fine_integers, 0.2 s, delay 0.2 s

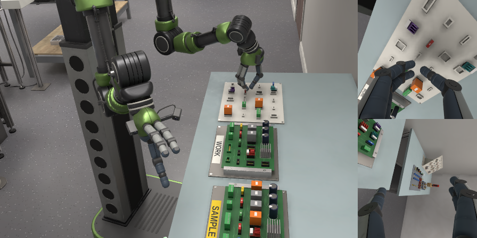R 460 -582 257, 67 -62 -41, 30 -28 91, 126, tips 0 -75 146, 12 74 147, -12 74 147. L 443 155 63, -7 -14 -99, 67 72 -15, 10, tips 0 14 145, 12 -13 146, -12 -13 146. Base. Camera 775 -1138 787, -37 75 -54, 91 40 -8
45967,-58203,25730,18636,8084,5261,12610,0,-7486,14559,1152,7368,14672,-1152,7368,14672,44288,15513,6288,-11357,-28991,2438,987,0,1427,14491,1152,-1279,14569,-1152,-1262,14566,0,0,0

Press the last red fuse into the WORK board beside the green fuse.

45959,-58181,25745,18644,8081,5257,12610,0,-7483,14560,1152,7360,14675,-1152,7360,14675,42441,19717,4511,-10296,-29300,2472,1203,0,1490,14547,1151,-1437,14613,-1152,-1443,14611,-1,-2,0
